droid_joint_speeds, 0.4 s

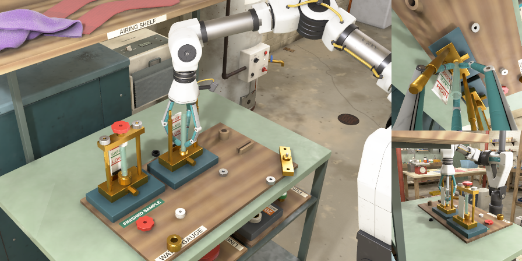R joints 114 4 -115 66 -61 78 115, 577 112 105, 1 0 -100, -50 87 0, 11, tips 0 -13 199, 11 6 199, -10 5 199. Torso joints 335. Base. Camera -220 871 889, 58 -59 -56, -70 -71 2

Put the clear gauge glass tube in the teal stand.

[0.00, 0.00, 0.00, 0.00, 0.00, 0.00, 0.00, 0.92, 0.000, -0.020, 0.005, 0.026, 0.016, 0.010, -0.026, 0.015, 0.010, 0.000, 0.000, 0.000, 0.000]
